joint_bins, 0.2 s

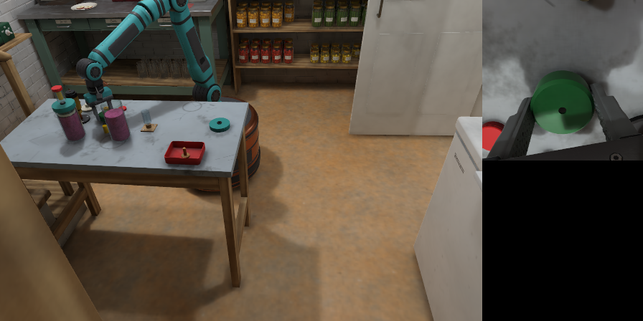R joints 33 9 103 0 68 102, 621 -364 831, 0 0 -100, 71 -70 0, 57. Base. Camera 2002 437 1674, -78 -10 -62, -9 99 -6

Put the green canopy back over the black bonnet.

130 125 112 128 147 109 123 128 128 128
